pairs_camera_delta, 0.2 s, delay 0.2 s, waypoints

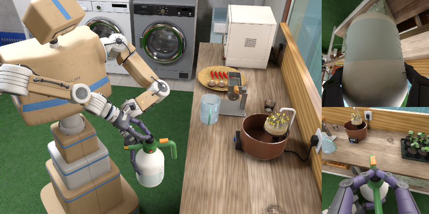R -53 107 1173, 77 49 40, 2 61 -79, 3, tips 0 -10 146, 0 9 147. L -45 235 1276, 60 79 -10, 69 -45 57, 109, tips 0 61 147, 0 -65 147. Camera 1081, -1 -80 -61

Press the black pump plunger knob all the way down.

R: position x=-1 y=+2 z=+2 rotation rx=-0.2 ry=-1.1 rz=-0.2 grip=+11 thumb thumb_x=+0 thumb_y=-8 thumb_z=+1 index index_x=+0 index_y=+7 index_z=+0 | L: position x=+0 y=-4 z=-2 rotation rx=+0.4 ry=-0.2 rz=+0.1 grip=-14 thumb thumb_x=+0 thumb_y=-39 thumb_z=-2 index index_x=+0 index_y=+60 index_z=-6
